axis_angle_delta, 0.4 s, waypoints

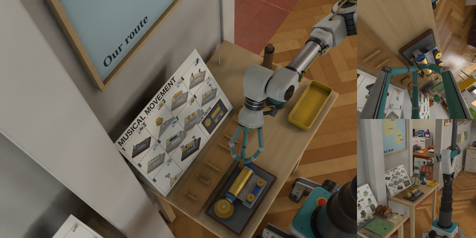R 373 149 892, -18 51 -84, -48 70 53, 1, tips 0 -3 195, 8 3 198, -8 0 197. Base. Camera 124 563 2134, 37 -29 -88, -77 -63 -12

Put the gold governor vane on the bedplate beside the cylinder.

position: 0.1 0.1 -0.5; rotation: 0.04 0.00 1.00 5.3; gripper: 0.2; thumb: 0.0 0.6 -0.3; index: -1.8 -0.8 -0.7; middle: 1.6 -0.4 -0.6
base: 0.0 0.0 0.0
